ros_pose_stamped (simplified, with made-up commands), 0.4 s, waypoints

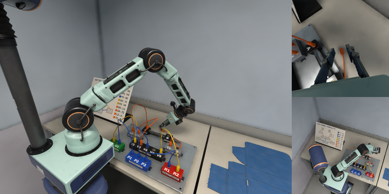R 527 -165 57, 23 57 -79, 93 -36 1, 43. Base. Camera -251 -463 617, 80 46 -39, 51 -86 2
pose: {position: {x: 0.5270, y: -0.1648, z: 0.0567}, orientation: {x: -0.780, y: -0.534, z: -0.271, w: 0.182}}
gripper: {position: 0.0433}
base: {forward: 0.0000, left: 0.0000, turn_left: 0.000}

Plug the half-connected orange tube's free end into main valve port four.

pose: {position: {x: 0.5273, y: -0.1649, z: 0.0235}, orientation: {x: -0.780, y: -0.534, z: -0.272, w: 0.182}}
gripper: {position: 0.0284}
base: {forward: -0.0001, left: 0.0001, turn_left: 0.000}
